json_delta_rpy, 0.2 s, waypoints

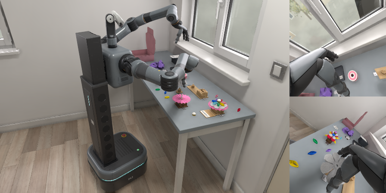R 450 -273 91, -1 0 -100, 32 95 0, 96, tips 16 -10 123, 29 104 124, 6 102 125, -17 97 121. L 596 -113 348, 0 0 -100, -100 0 0, 96, tips 17 13 122, 29 -106 123, 6 -107 125, -18 -107 121. Base. Camera -576 -1232 757, 51 71 -49, 81 -59 -1

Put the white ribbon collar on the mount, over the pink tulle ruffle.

{"right": {"position": {"x": -23.4, "y": -26.1, "z": 23.4}, "rotation": {"roll": 0.0, "pitch": 0.2, "yaw": 0.0}, "grip": 0.86, "thumb": {"thumb_x": 1.2, "thumb_y": 14.4, "thumb_z": 3.6}, "index": {"index_x": -0.9, "index_y": -10.7, "index_z": 2.7}, "middle": {"middle_x": 0.0, "middle_y": -4.2, "middle_z": 0.3}, "ring": {"ring_x": -0.3, "ring_y": -0.2, "ring_z": 0.0}}, "left": {"position": {"x": -0.6, "y": -0.1, "z": 0.4}, "rotation": {"roll": 0.0, "pitch": -0.1, "yaw": 0.0}}}
